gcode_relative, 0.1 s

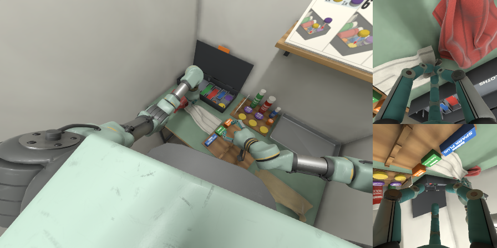R 448 -74 948, 63 44 -64, -3 84 55, 50, tips 0 -33 147, 28 17 147, -28 17 146. L 590 197 870, 7 7 -100, 34 93 9, 2, tips 0 4 146, 10 -5 146, -9 -6 145. Base. Head 22 60. Camera 89 24 1525, 46 19 -87, 38 -93 0

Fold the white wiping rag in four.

T1 G91 G1 X0.0 Y0.0 Z0.0 A0.0 B0.0 C0.0 S49.4
T2 G91 G1 X-0.8 Y-2.6 Z7.1 A-1.7 B-2.1 C0.2 S31.8
